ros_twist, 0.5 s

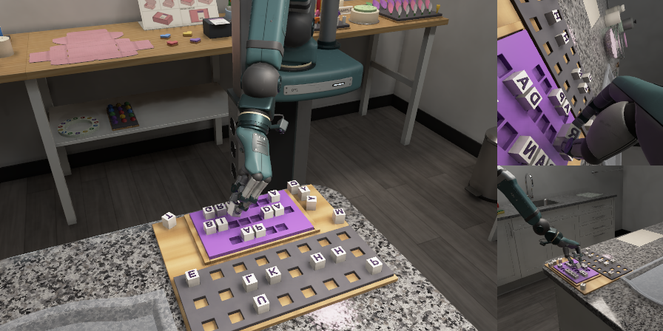R 533 -306 69, 4 -49 -87, 100 0 4, 8, tips 15 29 125, 16 61 126, 7 43 68. Base. Camera 1143 -484 561, -80 26 -54, 31 95 0

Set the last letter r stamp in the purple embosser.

twist: {linear: {x: 0.004, y: -0.002, z: -0.029}, angular: {x: 0.07, y: 0.03, z: -0.05}}
gripper: {position: 0.000}
thumb: {thumb_x: 0.004, thumb_y: 0.000, thumb_z: 0.000}
index: {index_x: 0.000, index_y: 0.000, index_z: 0.000}
middle: {middle_x: 0.000, middle_y: 0.000, middle_z: 0.000}
cmd_vel: {linear: {x: 0.000, y: 0.000}, angular: {z: 0.000}}
